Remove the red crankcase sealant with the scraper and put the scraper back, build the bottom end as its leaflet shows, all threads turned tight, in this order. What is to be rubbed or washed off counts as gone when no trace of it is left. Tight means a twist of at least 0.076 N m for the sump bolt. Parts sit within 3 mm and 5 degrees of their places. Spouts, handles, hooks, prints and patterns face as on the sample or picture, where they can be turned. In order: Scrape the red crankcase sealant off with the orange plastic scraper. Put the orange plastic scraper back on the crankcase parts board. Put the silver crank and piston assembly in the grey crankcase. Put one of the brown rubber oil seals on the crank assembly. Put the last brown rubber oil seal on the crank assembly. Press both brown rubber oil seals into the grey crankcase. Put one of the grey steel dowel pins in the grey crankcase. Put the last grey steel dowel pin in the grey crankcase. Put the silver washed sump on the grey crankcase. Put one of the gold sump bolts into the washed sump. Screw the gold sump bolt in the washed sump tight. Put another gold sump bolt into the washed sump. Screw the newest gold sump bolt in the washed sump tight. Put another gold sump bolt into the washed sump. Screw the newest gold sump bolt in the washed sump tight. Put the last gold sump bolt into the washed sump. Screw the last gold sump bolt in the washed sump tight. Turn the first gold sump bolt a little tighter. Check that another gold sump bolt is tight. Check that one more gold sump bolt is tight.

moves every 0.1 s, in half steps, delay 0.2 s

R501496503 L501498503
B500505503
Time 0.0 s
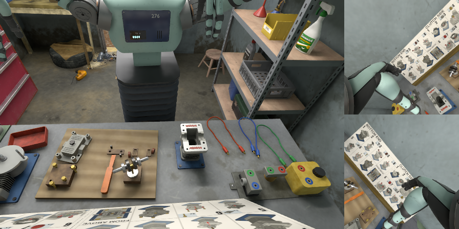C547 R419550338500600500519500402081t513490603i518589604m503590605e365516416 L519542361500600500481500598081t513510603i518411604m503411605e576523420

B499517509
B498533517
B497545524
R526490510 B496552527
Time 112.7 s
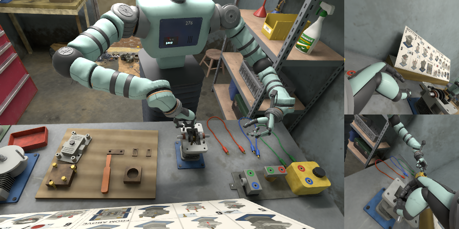C547 R517635360500600500599500510000t515530590i516546592m506537562e425581374 L576632359404526490490500600012t513478604i513444605m505463562e619624460

Rt500504500
Rt500504500
Rt500504500i500499499
Rt501502499i501496498m499500499
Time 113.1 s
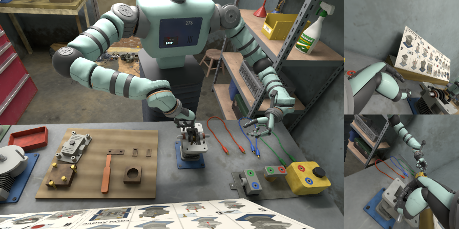C547 R517635360500600500599500510000t514534591i516544592m506537562e425581374 L576632359404526490490500600012t513478604i513444605m505463562e619624460

R499500502m500500498
R499504502m500500497
R499508502t500502498
R499512502m500500497
R498514503t500504498i500496498
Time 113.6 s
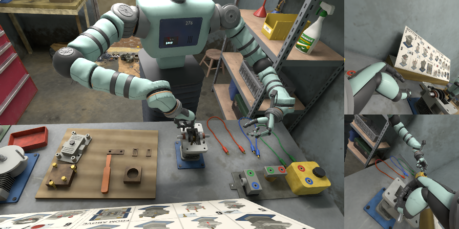C547 R517636360500600500599500510000t515533591i516542592m506537560e425582375 L576632359404526490490500600012t513478604i513444605m505463562e619624460

R498516503t501507496i501494496m500500498
R499520502t502509495i502492495m500500497
R497522501
R497526501
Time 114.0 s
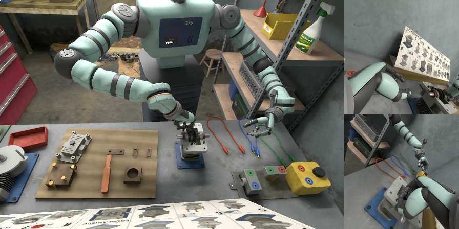C547 R517638360500600500599500510000t514533589i516542590m506537557e425583375 L576632359404526490490500600012t513478604i513444605m505463562e619624460

R497530501m500500498
hold
Rt501510498m500501498
hold
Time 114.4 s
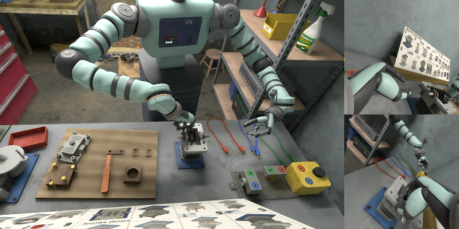C547 R518639360501600500600499510000t515533588i517542588m506537554e425584375 L576632359404526490490500600012t513478604i513444605m505463562e618624459

hold
R497510501
R497494501
R497486501
R498482503
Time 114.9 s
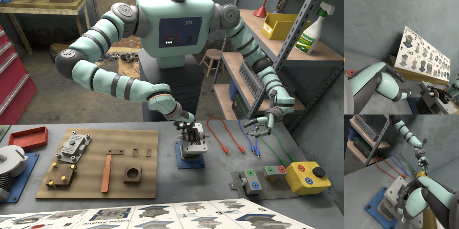C547 R517638360500600500599500510000t514534589i516542590m506538553e425583374 L576632359404526490490500600012t513478604i513444605m505463562e618624459

R494470506t502509495
R491464504
R494476503
hold
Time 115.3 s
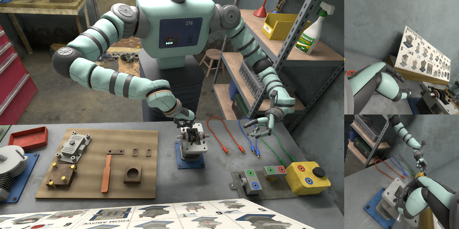C547 R516632360500600500599500510000t514534590i516542591m506538553e424580375 L576632359404526490490500600012t513478604i513444605m505463562e619624460

hold
Rt502508495m500500499
R497498501t501503498i501497498m500500498
R484486500t500501499i500499499m499500500
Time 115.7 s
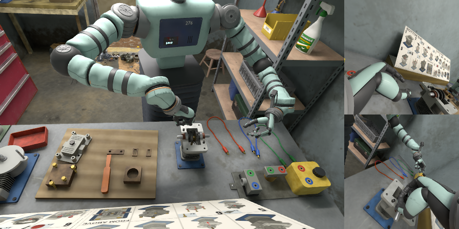C547 R516632360500600500599500510000t514534590i516542591m506538553e424579375 L576632359404526490490500600012t513478604i513444605m505463562e619624460

R470476500m500499502
R468476500t500501499i500499499m500499504
R474484501m500499504
R486492501
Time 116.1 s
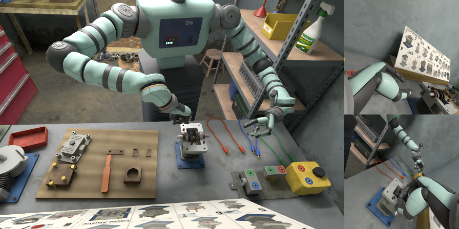C547 R511628360500600500599500510000t514533590i516543591m505537554e419577377 L576632359404526490490500600012t513478604i513444605m505463562e619624460

hold
Rm500500501
hold
hold
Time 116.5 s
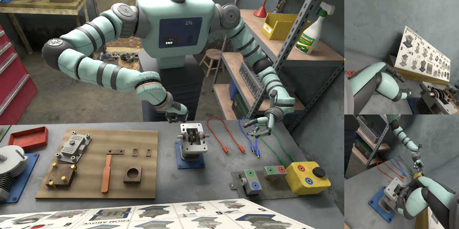C547 R510628360500600500599500510000t514533590i516543591m505536557e418577377 L576632359404526490490500600012t513478604i513444605m505463562e619624460

Rt501498503i499504505m500500503
Rt499486511i498518513m499502520
Rt498470515i499535515m498518540
Rt499462511i501539508m498547544
Rt499470503i503530499m499546529
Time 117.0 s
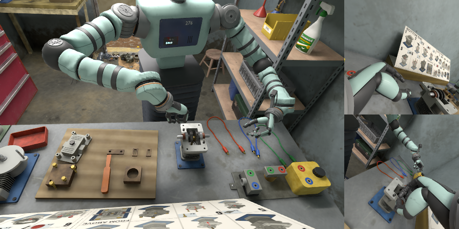C547 R510628360500600500599500510028t513514603i514568607m504542586e418577377 L576632359404526490490500600012t513478604i513444605m505463562e619624460

Rt500482498i503515497m500533510
Rm500516500
Rt500496499m500510499
Rt499500500i501500500m500502500
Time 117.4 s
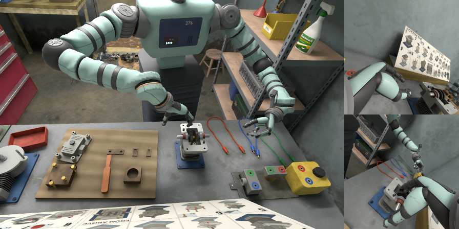C547 R510628360500600500599500510081t513490603i517589604m503585605e418577377 L576632359404526490490500600012t513478604i513444605m505463562e619624460

R492496502t500509501i500495501m500495500
R478496502500502500500m500495500
R454496500500504500500i500493501m500495500
R429496497500506500500t500502500i500498500m500499500
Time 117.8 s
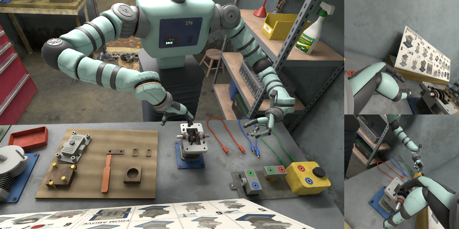C547 R507628359500600500600500509073t513498604i517584605m503583605e416576378 L576632359404526490490500600012t513478604i513444605m505463562e619624460

R404496495500506500500t500506501i500495501m500497500
R388498495500508500500t499500500i500498500
R381500495500508500500t500499500
R381502495500508500500
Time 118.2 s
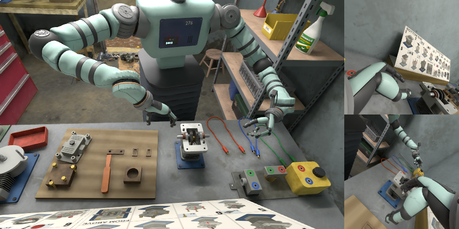C547 R488628358500600500600500504066t513501605i517580606m503581605e401573388 L576632359404526491490500600012t513478604i513444605m505463562e619624460

R382504494502508501500t500499500
R380504493502508501500
R380508493499508502500
R382510494499508502500
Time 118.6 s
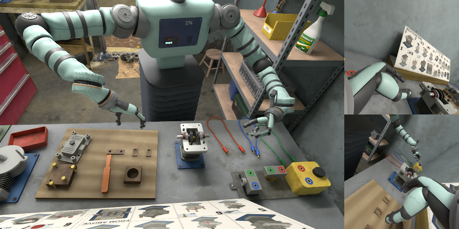C547 R462629356501600500600499498068t513499605i517580606m503580605e389566404 L576632359404526490490500600012t513478604i513444605m505463562e619624460

R383514496502508501500
R384518495502508501500
R406518496499506502500
R437514497499504502500
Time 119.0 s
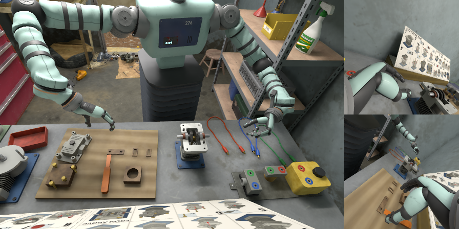C547 R433633354501600500600499491068t513499605i517580606m503580605e384559414 L576632359404526490490500600012t513478604i513444605m505463562e619624460

R459512500499504502500
R465512501
R465512501501502503500e495514504
R463514500502504501500e492526507
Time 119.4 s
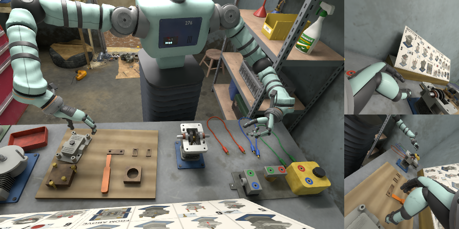C547 R423636353500600500599500489068t513499605i517580606m503580605e384559416 L576632359404526490490500600012t513478604i513444605m505463562e619624460

R450530499500506500500e489536508
R441546499498506499500e488550505
R453552501500506500500e490552506
R474546501499506502500e493548505
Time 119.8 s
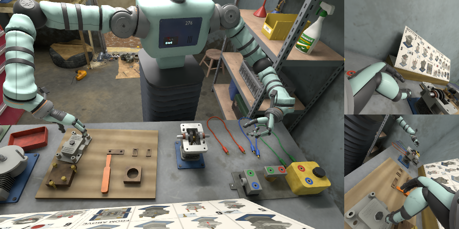C547 R412645353501600500599499485068t513499605i517580606m503580605e381566417 L576632359404526490490500600012t513478604i513444605m505463562e619624460

R490530501e494538506
R498518503e497528501
R501506503
hold
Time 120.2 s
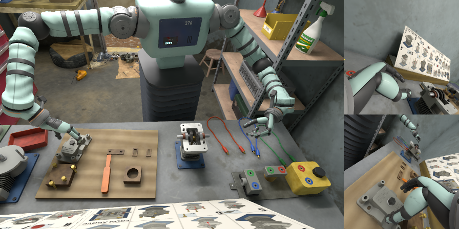C547 R410652353500600500599500483068t513499605i517580606m503580605e380574418 L576632359404526490490500600012t513478604i513444605m505463562e619624460

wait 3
R503496504
hold
R503494504
hold
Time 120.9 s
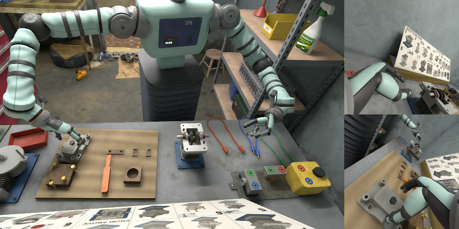C547 R410652353500600500599500483068t513499605i517580606m503580605e380575418 L576632359404526490490500600012t513478604i513444605m505463562e619624460

hold
hold
R501502503
R501508503
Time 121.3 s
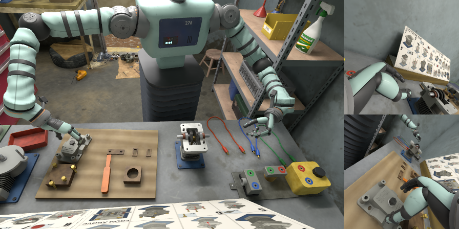C547 R410651353500600500599500483068t513499605i517580606m503580605e380574418 L576632359404526490490500600012t513478604i513444605m505463562e619624460

R501514503e498530503
R501520503
R501522503
R501520503t500502500i500498500m500497500e501530503
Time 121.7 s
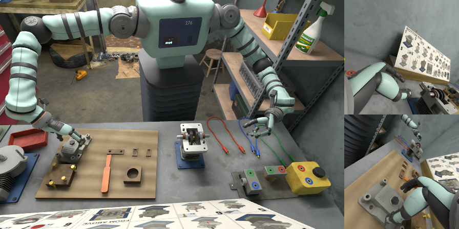C547 R410656353500600500599500483068t513499605i517580606m503580605e380579419 L576632359404526490490500600012t513478604i513444605m505463562e619624460

R501512503t500504500i500496500m500495500e501526503
R501504503t500504500m500495500e501516503
Rt500504500i500496500m500495500
R501498503t500504500i500496500m500495500
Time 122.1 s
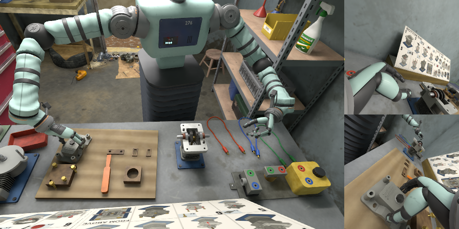C547 R410659353500600500599500483060t513503605i517576605m503575605e380584419 L576632359404526490490500600012t513478604i513444605m505463562e618623460

Rt500504500i500496500m500495500
Rt500504500i500496500m500495500
Rt500504500i500496500m500495500
Rt500504500i500496500m499500500
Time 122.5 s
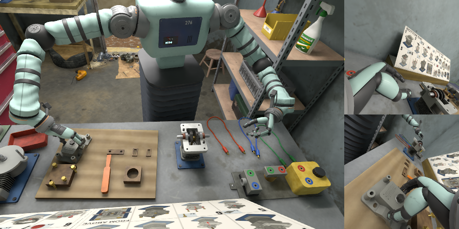C547 R410659353500600500599500483051t513507605i517571605m504570605e380584419 L576632359404526490490500600012t513478604i513444605m505463562e618623460

Rt500499500i500495500m500501500
Ri501500500m500499500
Rt500509500i500495500m500496500
R501490503t501518498i500490499m500493499
R501480503t501525496i500485498m500491498e498498503
R502466501e497494505
R505450503t501524496i500483497m500489498e495488509
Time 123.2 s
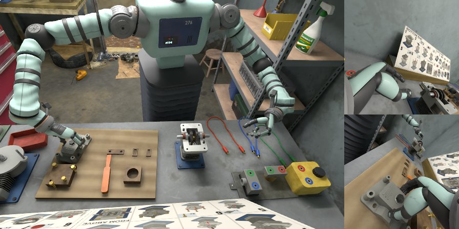C547 R410659353500600500599500483047t513509605i518569606m503569606e380584420 L576632359404526490490500600012t513478604i513444605m505463562e618624460

R511432504500498500500i499483497e495484509
R520424505e496480507
R536418502500496500500i499484497e498480503
R554418503500494500500e501480494
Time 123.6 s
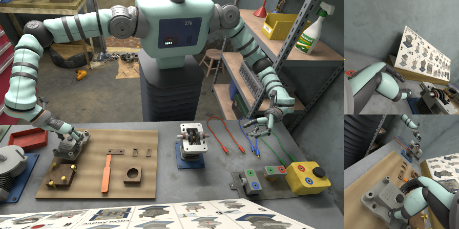C547 R412646353500600500599500484046t513509605i518568605m503568605e378580422 L576632359404526490490500600012t513478604i513444605m505463562e618623460

R574424503500492500500e505474487
R592430503501492498500e510474474
R605436504501494498500e514482467
R613444503500494500500e517498457
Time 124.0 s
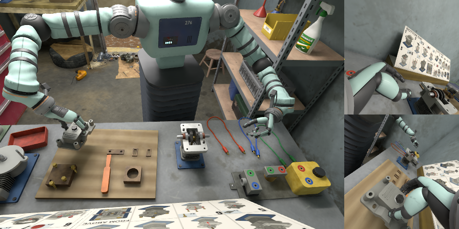C547 R425632353499600500599500488046t513509605i517568605m503568605e379574420 L576632359404526490490500600012t513478604i513444605m505463562e619624460

R617454504500492500500
R620456503499492497500
R622464504499492497500
R624468503499492497500
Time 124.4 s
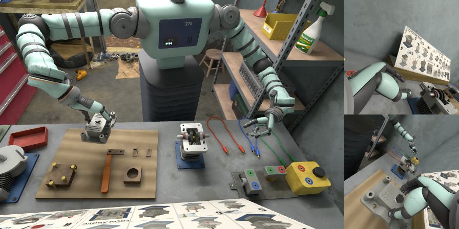C547 R449622353499600500600501494046t513509605i517568605m503568605e384577409 L576632359404526490490500600012t513478604i513444605m505463562e619624460

R624470503499494497500
R626474504499494497500
R626478504499492497500
R626482504498492499500
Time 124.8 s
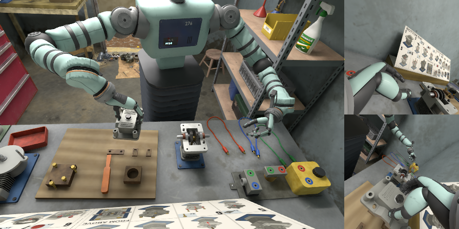C547 R476617353500600500600500499046t513509605i517568605m503568606e397585393 L576632359404526490490500600012t513478604i513444605m505463562e619624460

R626488504500492500500
R624494503501492498500
R617502504499494497500
R605512504498494499500
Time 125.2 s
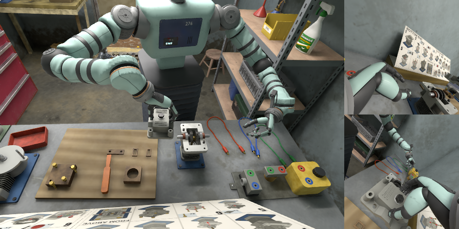C547 R506615353499600501600500505046t513509605i517568605m503568606e419588378 L576632359404526490490500600012t513478604i513444605m505463562e619624460

R582520505498494499500
R557524504498494499500
R532520504
R512514502
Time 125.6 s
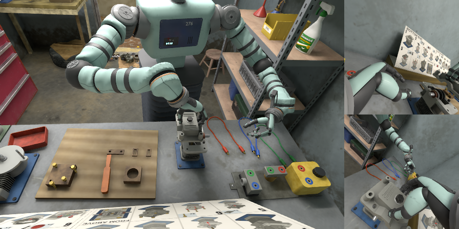C547 R525620354499600501600501509046t513509605i517568605m503568606e435592373 L576632359404526490490500600012t513478604i513444605m505463562e619624460

hold
hold
R500494504
hold
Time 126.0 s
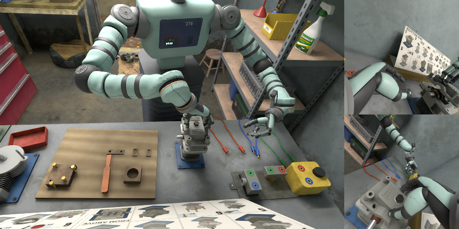C547 R526623354500600500600500510046t513509605i517568605m503568606e436594373 L576632359404526490490500600012t513478604i513444605m505463562e619624460

R499494502t501529493i500482496m501489497
R499496502503500499500t503539488i500475494m501485496
R499500502504498500500t503541487i500474494
R499506502504498500500t503542486i499473493m501484496
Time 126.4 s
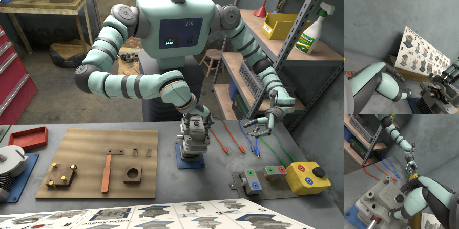C547 R527623354500600500600500510046t512509605i518567605m503568605e437594373 L576632359404526490490500600012t513478604i513444605m505463562e619624460

R499512502504500500500
R499516502
R499516502
R499514502
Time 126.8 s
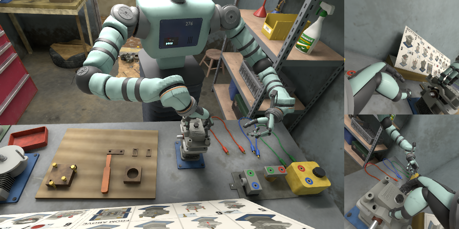C547 R527626354500600504599500511045t512510605i518567605m504568606e437596374 L576632359404526490490500600012t513478604i513444605m505463562e619624460

R499514502
R497520501
R498524499
R498528499
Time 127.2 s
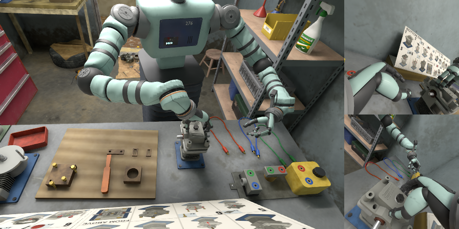C547 R527629354500600504599500510045t512510605i518567605m504568605e438597374 L576632359404526490490500600012t513478604i513444605m505463562e619624460

R497530498
hold
hold
R497524498
